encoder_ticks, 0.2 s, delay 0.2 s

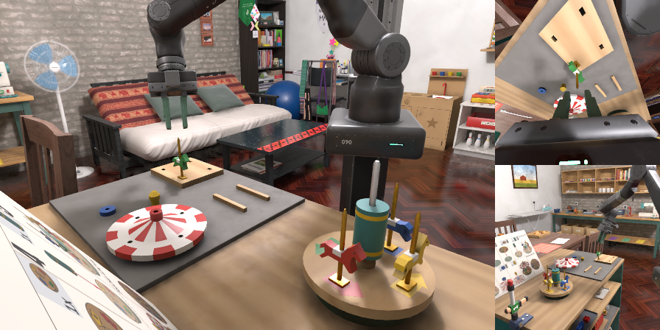R joints 55 50 69 27 61 -97, 425 -460 159, 36 19 -91, -49 87 -1, 27. Torso joints 491. Base. Camera 1096 -72 325, -89 -29 -34, -30 95 -3
2670,2614,2832,2361,2744,941,27,491,0,0,2048

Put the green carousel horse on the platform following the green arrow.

2663,2642,2839,2371,2710,928,27,491,0,0,2048
